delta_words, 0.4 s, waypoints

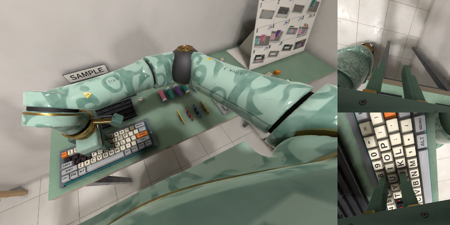R -209 397 115, 0 100 0, 41 0 -91, 22. L -504 319 -44, 0 100 0, -41 0 91, 30. Base. Head -24 60. Camera 440, 0 87 50, 100 0 0

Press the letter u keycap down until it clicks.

R right 3 up 3 away 3 tipaway 0 close 22 L right 0 B500500500 E500500
